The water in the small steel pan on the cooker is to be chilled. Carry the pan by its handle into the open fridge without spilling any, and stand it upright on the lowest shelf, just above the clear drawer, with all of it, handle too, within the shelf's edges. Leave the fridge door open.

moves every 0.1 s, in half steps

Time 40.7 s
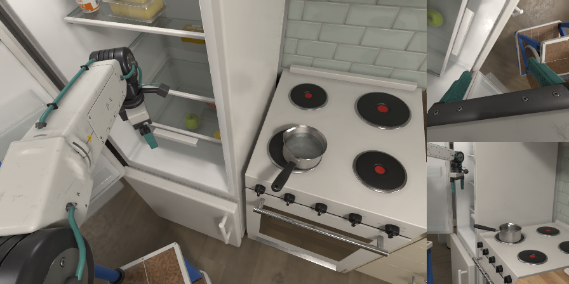C554 R439639364500600500537500407110

hold
R505502496502502501500
R513506492504506501500
R527516485510510500500
R543526476514516500490
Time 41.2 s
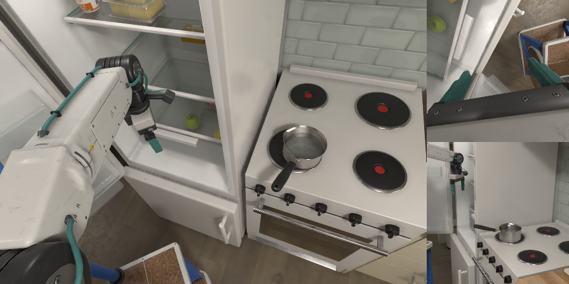C554 R443642362500600506532505405110

R561534464523522501500
R578542454530528502480
R588546446533532501500
R593548445534536499490
R595548444536536498500
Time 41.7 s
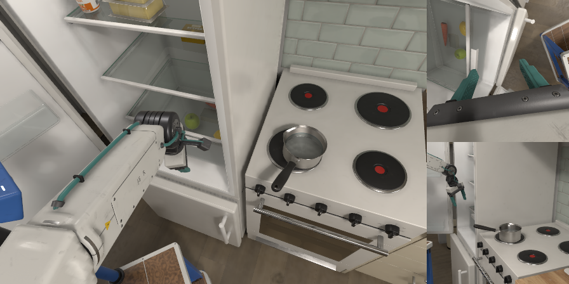C554 R466654349505594535503535406080

R597546440536538498490
R596544445536538498500
R593540453537538496490
R586532467533534494500
R573524482528530495500
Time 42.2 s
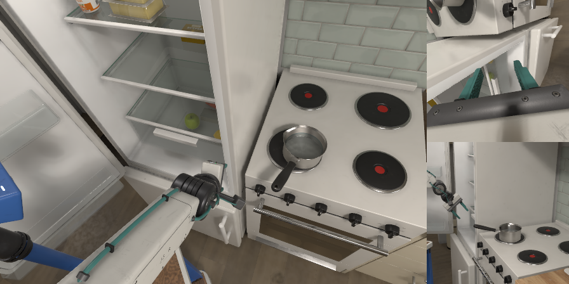C554 R491665336523577559475563427060

R562518499526524494500
R558514511526520494500
R556512517525518495500
R555510523525516493500
R559510531528518490500
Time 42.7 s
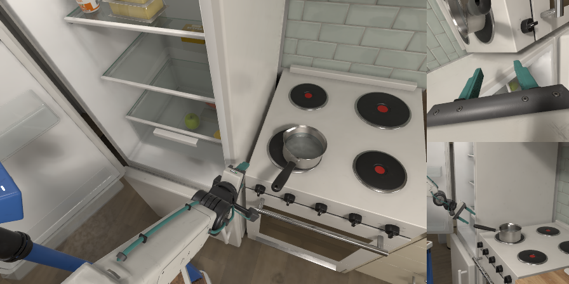C554 R505668340537561570468579448060

R565512540534520489500
R560512539538520487500
R548512528539518486500
R534510514531512487500
R519506504521508490500
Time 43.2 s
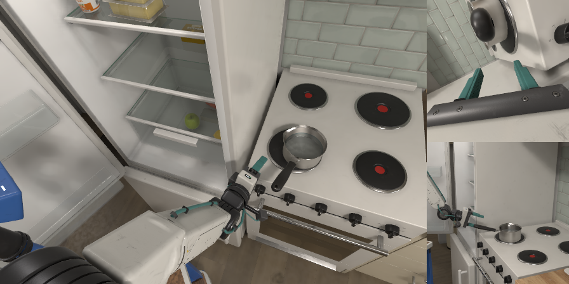C554 R520672348555530578472595483060

R508502498512506494500
R501500498504502498500
hold
hold
R501502498
R509502494
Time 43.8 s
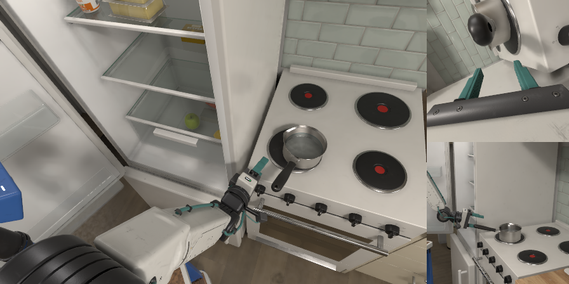C554 R521672347557526578473595487060

R520504485
R536506472
R551508465
R553510469
R548510480500500500482
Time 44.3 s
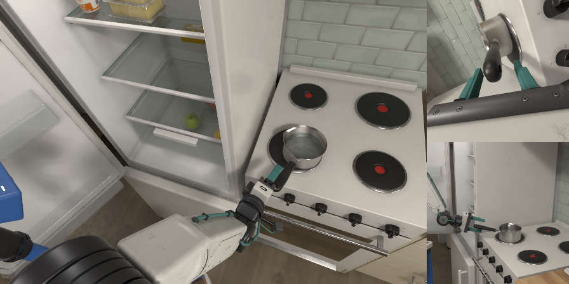C554 R531674340557527578473595487060

R533508494
R519506504
R510502507
R507500505
hold
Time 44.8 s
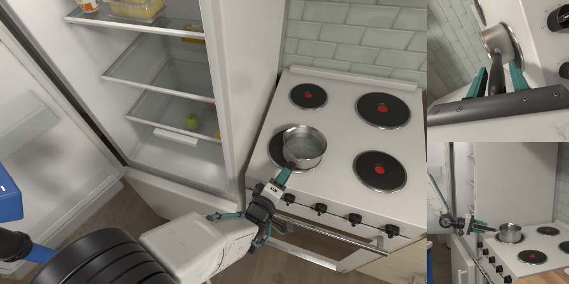C554 R537676340557527578473595487042

hold
R500500500500500500460
R500500500500500500460
R500500500500500500490
R500500500500500500490
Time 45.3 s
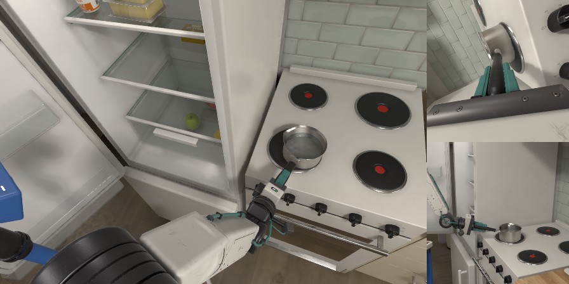C554 R537676340557527578473595487021

R500500500500500500490
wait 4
R500492500
R500482500499500497500
R500468500497498493500
R500458500498498489500
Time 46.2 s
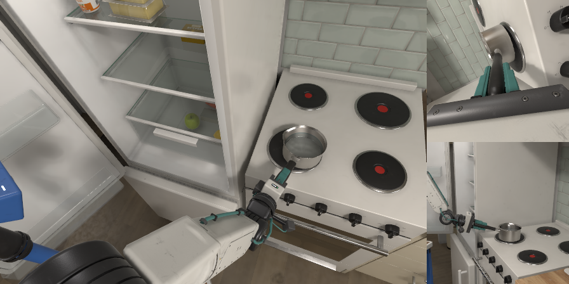C554 R537672340556531577473594481021

R500458500502498487500
R501470503506498487500
R502484501
R500488500
R500490500509500494500
